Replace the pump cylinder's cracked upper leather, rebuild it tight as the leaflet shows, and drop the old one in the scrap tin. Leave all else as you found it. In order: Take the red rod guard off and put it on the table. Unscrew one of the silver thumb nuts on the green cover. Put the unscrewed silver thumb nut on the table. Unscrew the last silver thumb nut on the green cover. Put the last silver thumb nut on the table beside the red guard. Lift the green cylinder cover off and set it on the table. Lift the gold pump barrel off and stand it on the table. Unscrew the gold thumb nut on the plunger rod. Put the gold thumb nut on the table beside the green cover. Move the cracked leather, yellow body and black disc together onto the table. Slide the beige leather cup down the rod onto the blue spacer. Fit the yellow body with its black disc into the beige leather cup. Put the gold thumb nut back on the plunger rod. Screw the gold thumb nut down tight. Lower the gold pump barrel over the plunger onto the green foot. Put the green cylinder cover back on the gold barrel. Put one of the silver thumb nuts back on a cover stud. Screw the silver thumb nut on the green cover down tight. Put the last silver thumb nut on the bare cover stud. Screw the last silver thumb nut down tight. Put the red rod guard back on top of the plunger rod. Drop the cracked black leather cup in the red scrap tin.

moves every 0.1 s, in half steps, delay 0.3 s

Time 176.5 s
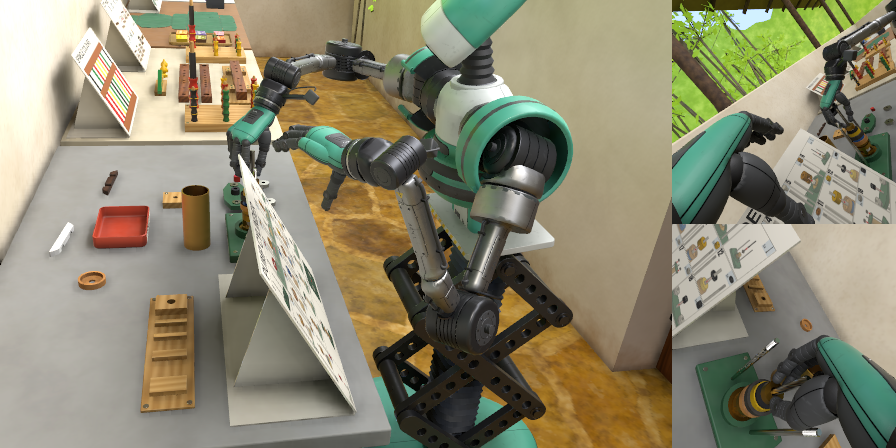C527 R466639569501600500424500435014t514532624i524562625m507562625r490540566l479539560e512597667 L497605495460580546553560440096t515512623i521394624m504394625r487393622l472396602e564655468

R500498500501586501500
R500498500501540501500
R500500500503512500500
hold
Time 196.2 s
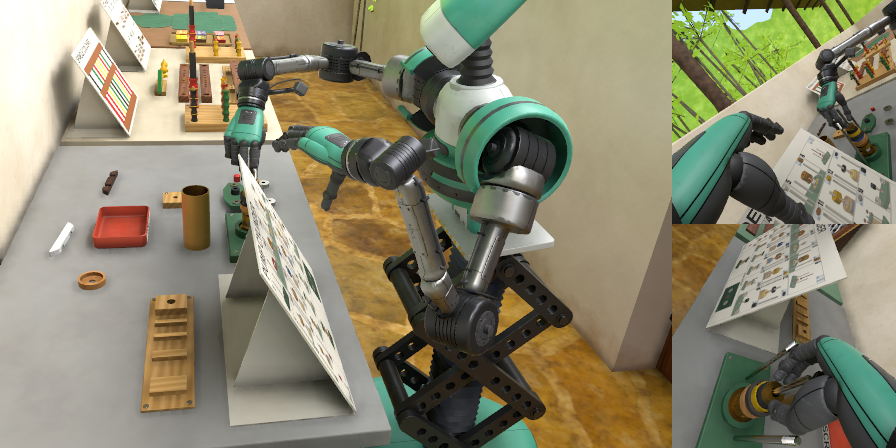C527 R466639569500600500490500400025t515527624i524567625m507567625r490540566l478539559e510599665 L497605495460580546553560440096t515512623i521394624m504394625r487393622l472396602e564655468

R500498500
R500494500500502500500
R499494499500534500500e510484512
R500498500503572500500
R501498501500592500500
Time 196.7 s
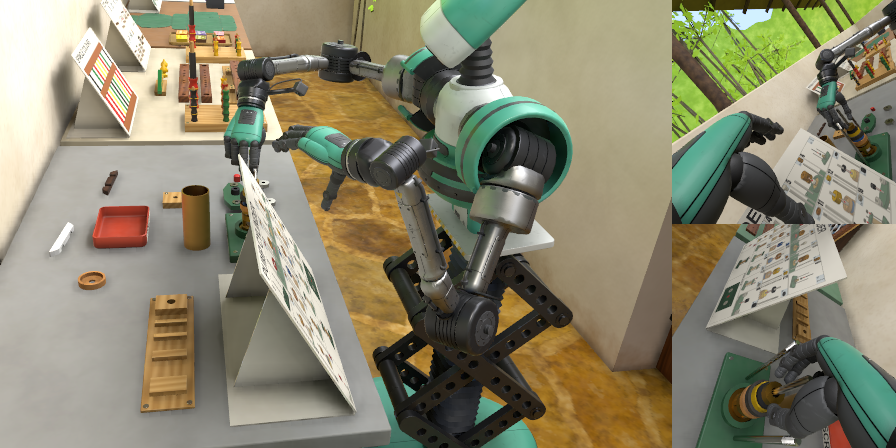C527 R466639569500600500490500401031t515524624i524570625m507570625r490540566l478539559e510599665 L497605495460580546553560440096t515512623i521394624m504394625r487393622l472396602e564655468

R503498500500596500500
R501500499500600500500
R499500499501602501500
R499500499501602501500e459484448
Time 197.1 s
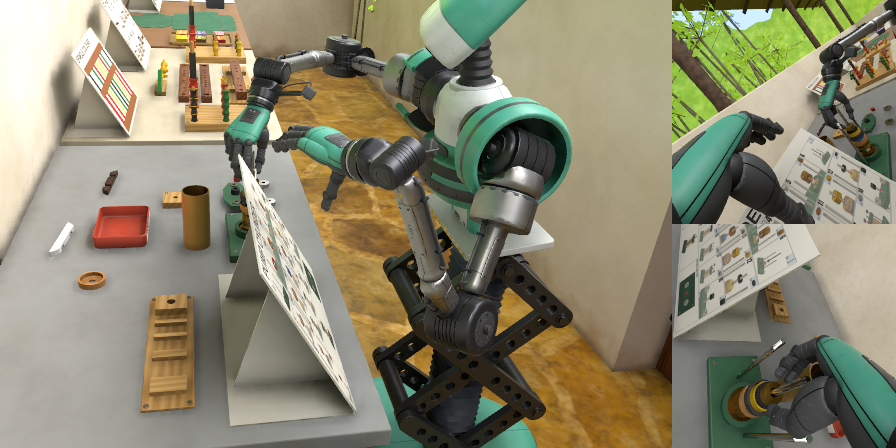C527 R466638569501600500441500419031t515524624i524570625m507570625r490540566l478539559e512595667 L497605495460580546553560440096t515512623i521394624m504394625r487393622l472396602e564655467

R499500499501602501500
R500498500501576501500
R500500500503536500500
R500500500
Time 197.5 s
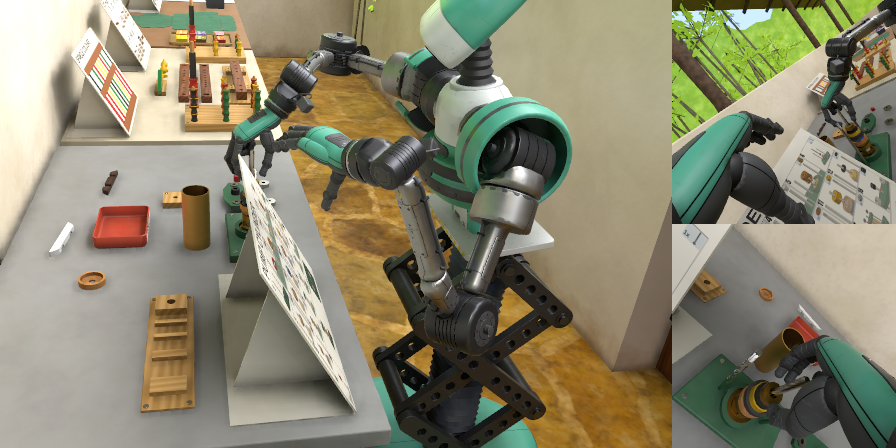C527 R466638569501600499402500481031t515524624i524570625m507570625r490540566l478539559e505592658 L497604495460580545553560440096t515512623i521394624m504394625r487393622l472396602e564654468

hold
Rt500499500i500501500
Rt500505500i500495500m500496500
Rt500509500i500491500
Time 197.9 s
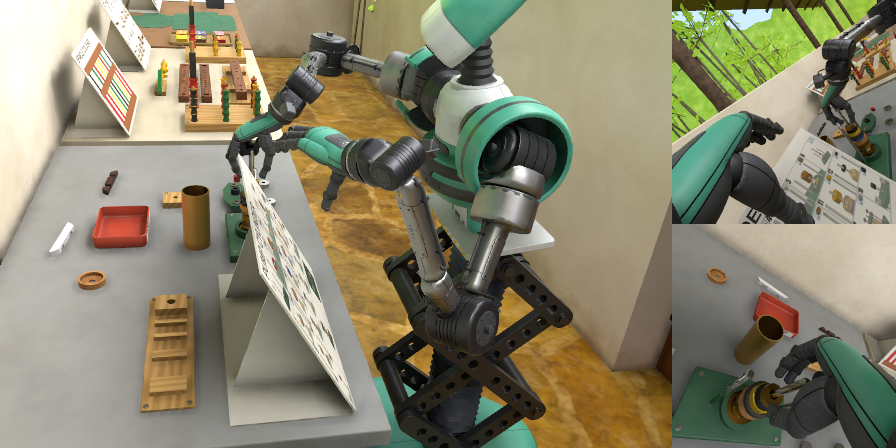C527 R466638569500600500400500507031t515524624i524570625m507570625r490540566l478539559e502592653 L497605495460580546553560440096t515512623i521394624m504394625r487393622l472396602e564654468

Rt500506500i500496500m500496500
Ri500496500m500496500
Rt500502500m500496500
Rt501503500m500499500
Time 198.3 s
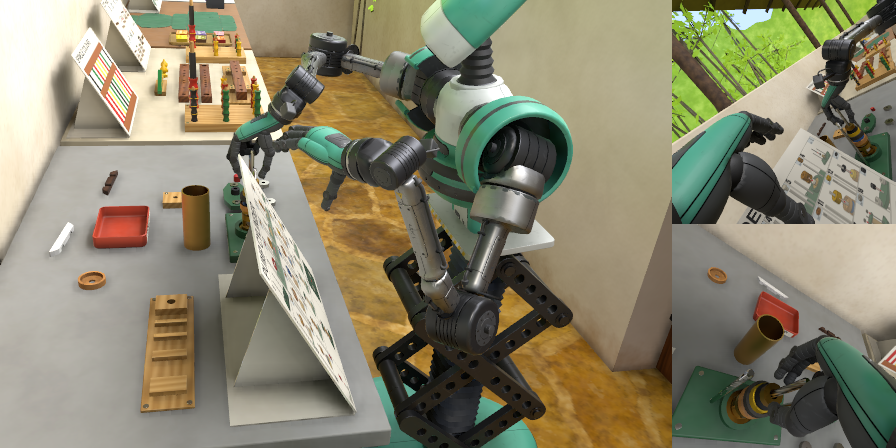C527 R466638569500600500400500506021t515529624i524564625m507567625r490540566l478539559e502592653 L497605495460580546553560440096t515512623i521394624m504394625r487393622l472396602e564654468

Rt502518494i499491497m499492496r500500498l500500499
Rt500500501i499500500m500499500r500500501l500500501
Rt501512496i499494498m500493498r500500499l501500499
Rt502514494i499493497m500493497r500500497l501501497
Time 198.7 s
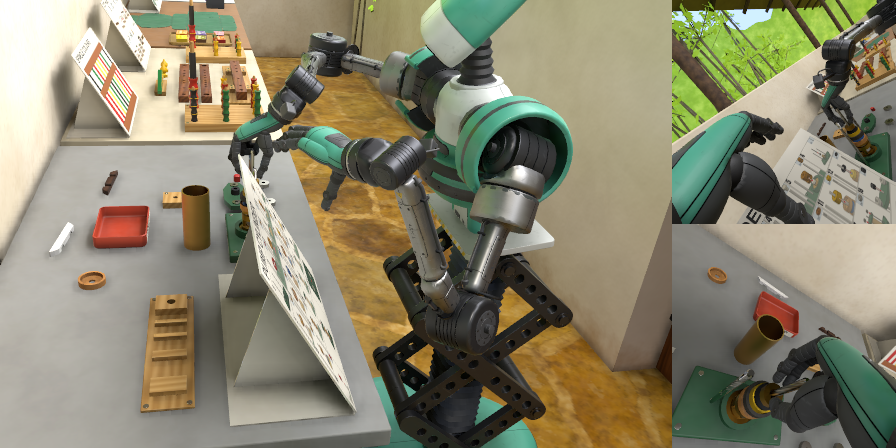C527 R466638569500600500400500506015t515533624i524562625m507563625r490540566l478539559e502592653 L497605495460580546553560440096t515512623i521394624m504394625r487393622l472396602e564654468

R500506500t499494501i501503501m500502501r500500501l501500500
R500516500t499489503i501505502m500505503r500500502l500500502
R501518501500470500500t499487504i501506503m500506504r500500502l500500502e517504529
R501512501499422499500t499492502i500503501m500502501l500500501e540508560
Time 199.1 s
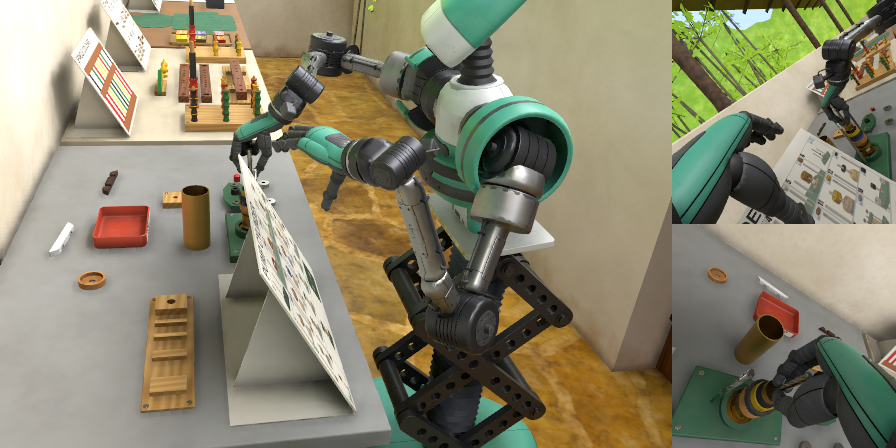C527 R466639569500600500400500506000t516542621i523557623m506557622r490540563l479540557e502592653 L497605495460580546553560440096t515512623i521394624m504394625r487393622l472396602e564654468

R503514503500394497500t499492502i501504501e550514569
R503514503499390499500m500503501e547512558
R501512501499396499500t500498501i501503501e534516540
R503512500499400499500t500501500e516516518
